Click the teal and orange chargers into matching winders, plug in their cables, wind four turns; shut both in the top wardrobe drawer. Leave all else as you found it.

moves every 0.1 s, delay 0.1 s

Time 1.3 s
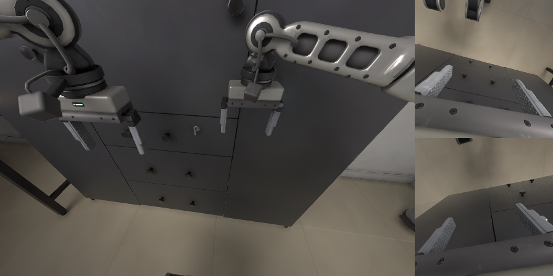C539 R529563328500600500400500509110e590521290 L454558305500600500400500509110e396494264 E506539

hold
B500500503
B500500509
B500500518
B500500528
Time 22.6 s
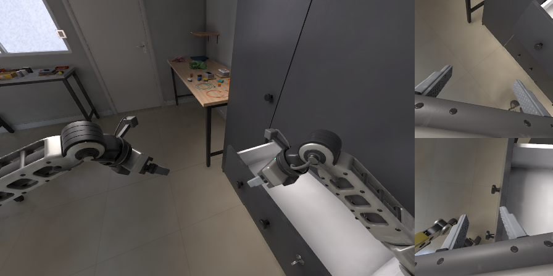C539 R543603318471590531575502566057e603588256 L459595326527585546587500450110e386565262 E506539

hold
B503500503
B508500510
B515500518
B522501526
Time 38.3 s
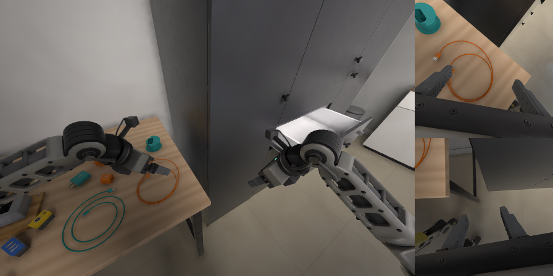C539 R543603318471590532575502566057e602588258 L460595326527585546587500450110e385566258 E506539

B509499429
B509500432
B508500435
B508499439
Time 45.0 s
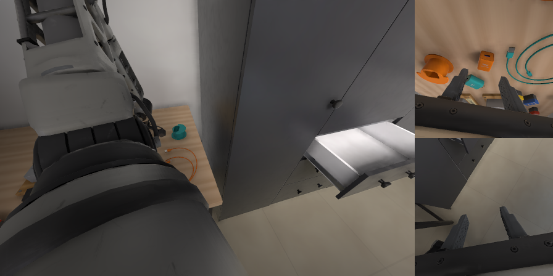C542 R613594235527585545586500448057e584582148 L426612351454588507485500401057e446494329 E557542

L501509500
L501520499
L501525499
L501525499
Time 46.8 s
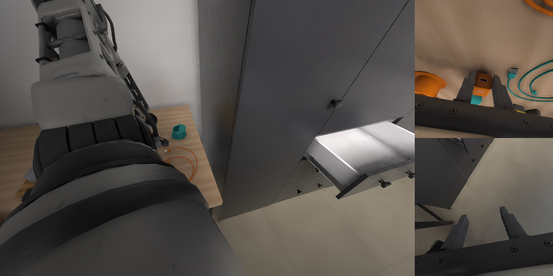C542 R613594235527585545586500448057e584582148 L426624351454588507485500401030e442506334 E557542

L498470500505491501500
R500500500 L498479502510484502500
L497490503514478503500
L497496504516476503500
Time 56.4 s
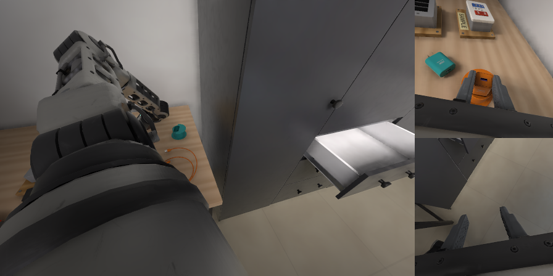C542 R613594235527585545586500448057e584582148 L409611383415552511510496599030e436525337 E557542

L501503500498500505500
L501503500498501503500
L500504500
L500505500
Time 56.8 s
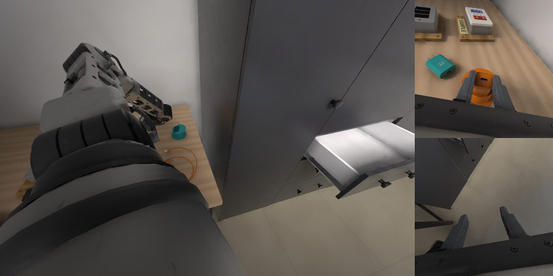C542 R613594235527585545586500448057e584582148 L409613384412547510511500599030e436531338 E557542

hold
hold
L500510500
L500515500
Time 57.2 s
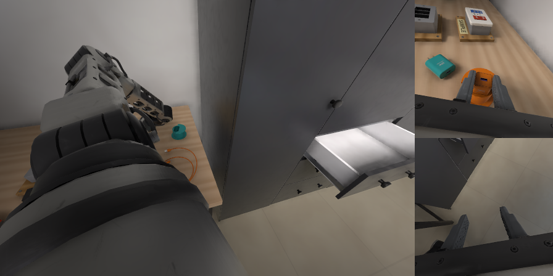C542 R613594235527585545586500448057e584582148 L409613384412546510511500599030e436532338 E557542

L501518500500500497500
L501517500499500496500
L502520500499500495500
L502522500499500494500
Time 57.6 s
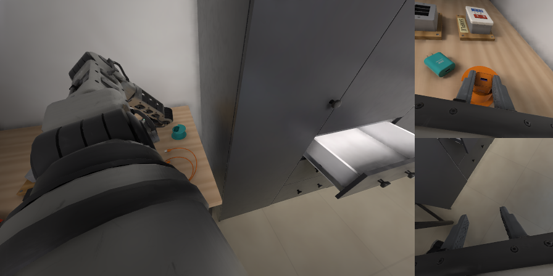C542 R612594235527585546586500448057e583582149 L409615385411546509510499599030e436535339 E557542

L502524500499501493500
L502522500
L502522499498501494500
hold
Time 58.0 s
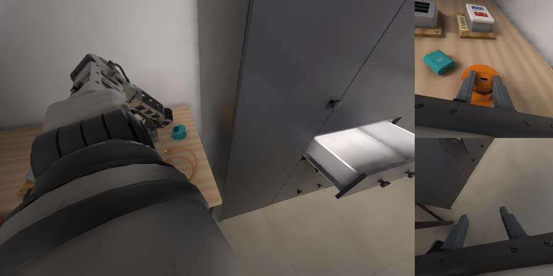C542 R612595235527585546586501448057e583582149 L409616385412546509510499600030e436536339 E557542

hold
L502516499498501495500
L502510500499501497500
L501506499499501498500
L501503499499501499519
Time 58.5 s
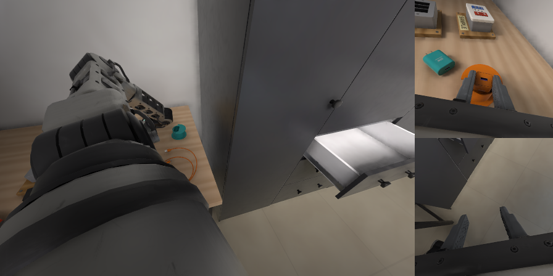C542 R613594235527585546586500448057e584582148 L409616384412547509510499600030e436535339 E557542

L501502500
hold
hold
L500500500500500500500
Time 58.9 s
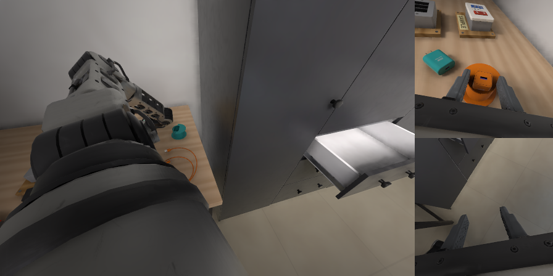C542 R613594235527585545586500448057e584582148 L409616384412547509511500599049e436535338 E557542

hold
hold
L506491499
L512482498499500500500
L516479497495503499500
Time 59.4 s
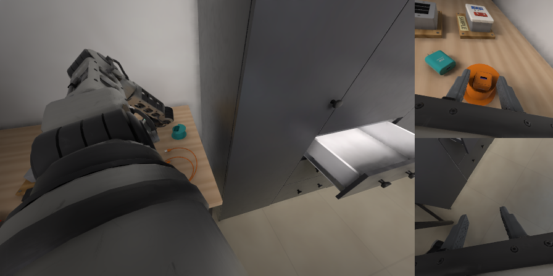C542 R613594235527585545586500448057e584582148 L411614383412547509511500599049e436534338 E557542

L517483496490506497477
L517492495483509495500
L516500494477512494500
L515504493475514494500
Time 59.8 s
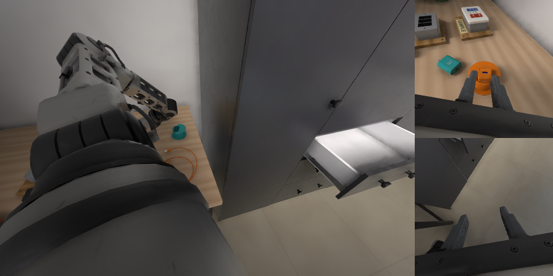C542 R613594235527585545586500448057e584582148 L419608382416554509522518596026e436526337 E557542

L515505493475515494500
L515505493476516493500
L516504493477516493500
L515504493477517493500
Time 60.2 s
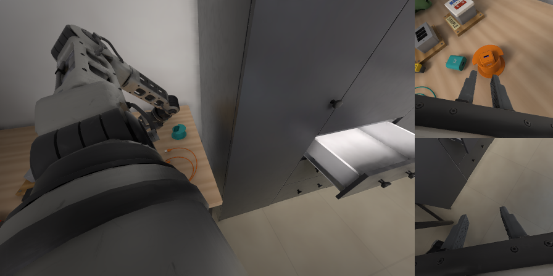C542 R613594235527585545586500448057e584582148 L425610378424564506545547576026e436523337 E557542

L516504493478518492500
L515504493479519492500
L516504493479519492500
L516504493479519492500
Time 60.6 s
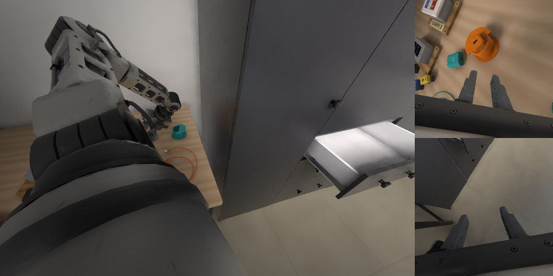C542 R613594235527585545586500448057e584582148 L432612375433574503568560542026e436520336 E557542

L516503493480520491500
L515504493481521491500
L515504493482522491500
L516504493483523491500
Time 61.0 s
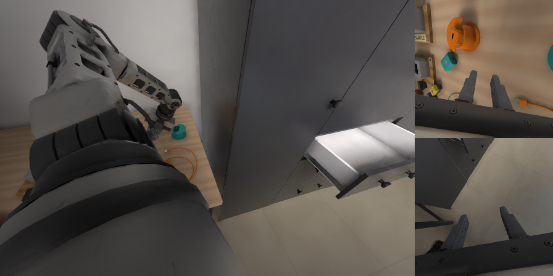C542 R613594235527585545586500448057e584582148 L439613372444583499583556501026e435518335 E557542

L516503493484523490500
L516503493484523490500
L516503492485523490500
L516504492486524490500
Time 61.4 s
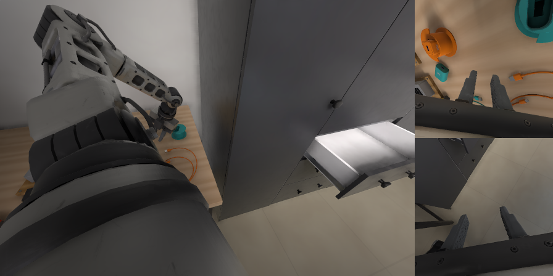C542 R613594235527585545586500448057e584582148 L446615369455589495583539460026e435516334 E557542

L516503493487524489500
L516503494488524489500
L515503493489524489500
L514503493491522490500
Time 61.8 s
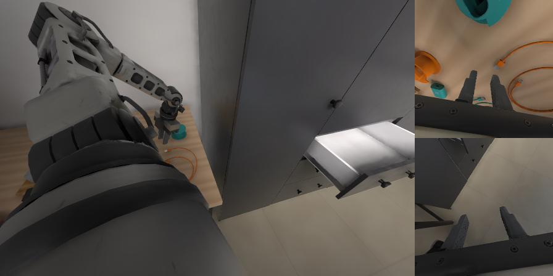C542 R613594235527585545586500448057e584582148 L453616366468594492566516427026e434515333 E557542

L512502495492519492500
L508501496494514494500
L505501498496508496500
L503500499498504498500
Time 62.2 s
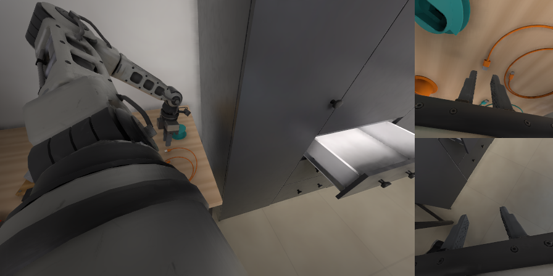C542 R613594235527585545586500448057e584582148 L457617364476597489547501412026e433515332 E557542

hold
hold
hold
L499509500500499500496
L499518500
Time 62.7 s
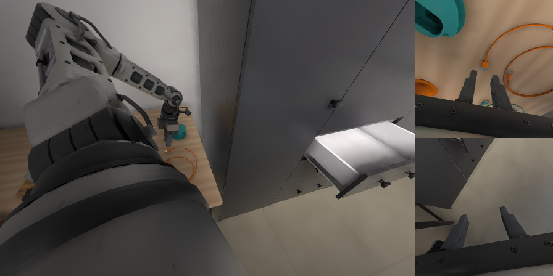C542 R613594235527585545586500448057e584582148 L458617364477597488545500411026e433515332 E557542

L500521500
L500519500
L500516500
L500512500
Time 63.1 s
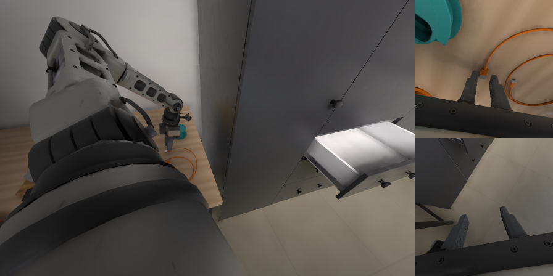C542 R613594235527585545586500448057e584582148 L458625364477597488546500411022e434521335 E557542

L500507500
hold
hold
L501499500500500501478
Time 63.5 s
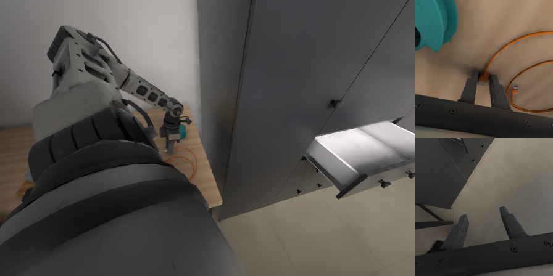C542 R613594235527585545586500448057e584582148 L458628364477597488546500411022e434523336 E557542

hold
L500500500500500500500
hold
hold
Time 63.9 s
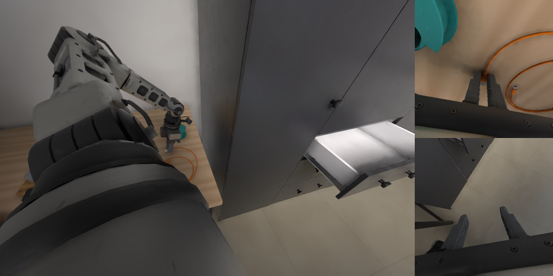C542 R613594235527585545586500448057e584582148 L458628364477596488546500411014e434523336 E557542

hold
L500488500
L500476500500499500500
L498470501502495501500
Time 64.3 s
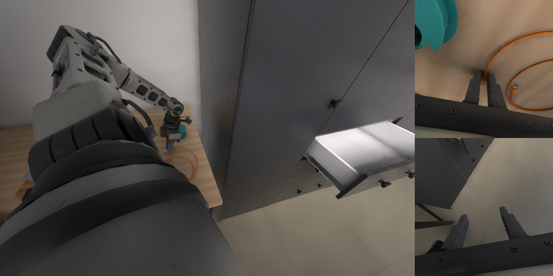C542 R613594235527585545586500448057e584582148 L458626364477597488546500411014e434522335 E557542

L494472503504490504500
L488481505507483507500
L484491506510477508500e499494497
L482496507511475509500
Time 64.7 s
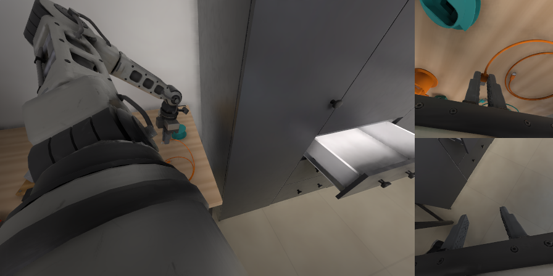C542 R613594235527585545586500448057e584582148 L455615365473596491558508419014e433513332 E557542

L482496508512474510500
L482496508512474510500
L482496507513475509500
L482496507514475509500
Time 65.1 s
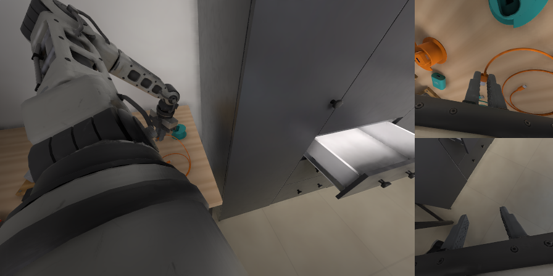C542 R613594235527585545586500448057e584582148 L447613368462593494581530450014e434513332 E557542

L481495507515475509500
L482495507516476508500
L482496507517476508500
L483496507517476508500
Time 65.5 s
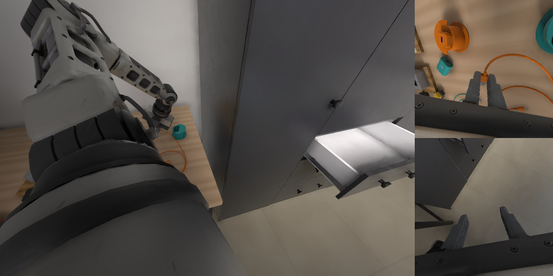C542 R613594235527585545586500448057e584582148 L439611371452588499587548491014e435511332 E557542

L483496507517477507500
L482496507518477507500
L482495507520478507500
L483495507520479506500
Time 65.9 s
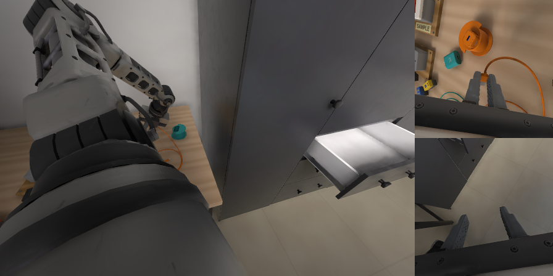C542 R613594235527585545586500448057e584582148 L431610374442582502577554534014e436511333 E557542

L482495507520479506500
L482495507521479506500
L482496507522479506500
L482495507522480505500
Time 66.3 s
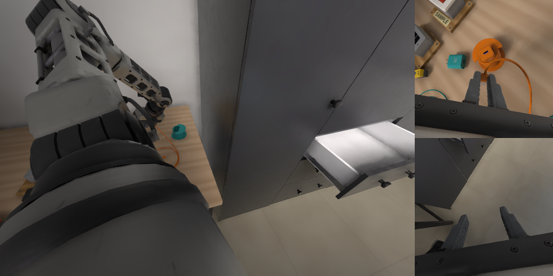C542 R613594235527585545586500448057e584582148 L425608377435575506559546567014e436512334 E557542

L483495507523481505500
L483495507524482505500
L483495507524483505500
L484495506522484504500
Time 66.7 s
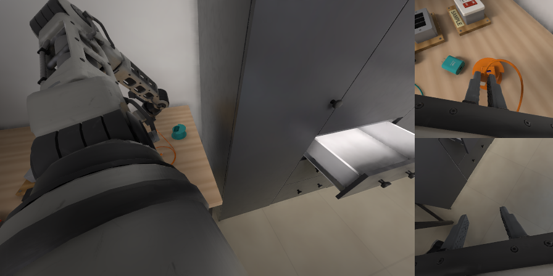C542 R613594235527585545586500448057e584582148 L416605380426566510529518594014e436513334 E557542

L486497505520486503500
L490501504515489503500
L493506503509493502500
L497511501504497501500
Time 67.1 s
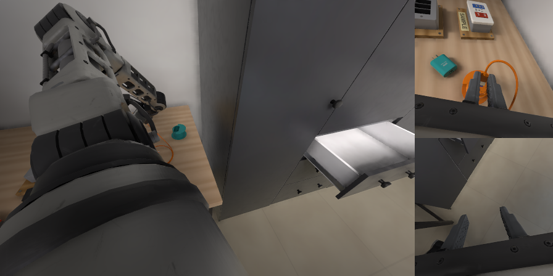C542 R613594235527585545586500448057e584582148 L410604383420558512508491599014e436516335 E557542

L499513500
L500509500
hold
hold
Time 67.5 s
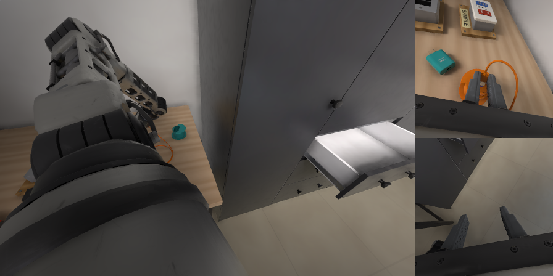C542 R613594235527585545586500448057e584582148 L409609383419557512505487599014e436520336 E557542

hold
hold
hold
L501501500501499501500
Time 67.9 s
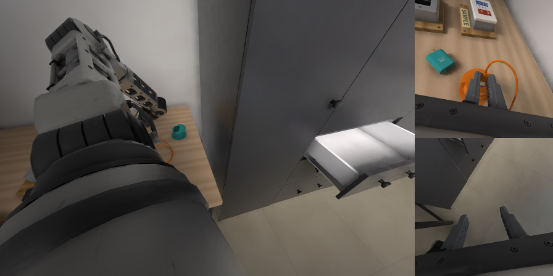C542 R613594235527585545586500448057e584582148 L409609383419557512506487599014e436520336 E557542

L501502500501498501500
L500503500500498501500
L500503500
L500502500
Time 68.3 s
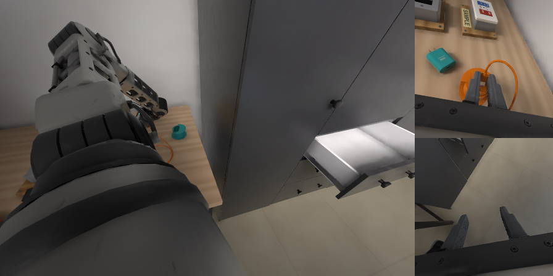C542 R613594235527585545586500448057e584582148 L409610383418556510503487599014e436522336 E557542

L499502500
L499501499
L499501499
L499501499499500502500
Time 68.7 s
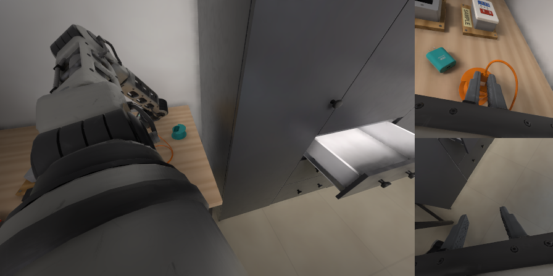C542 R613594235527585545586500448057e584582148 L409610383418556510503487599014e436523337 E557542

L499501499499501505500
L500501499498501508500
L501501499497501510500
L501501500496501511500
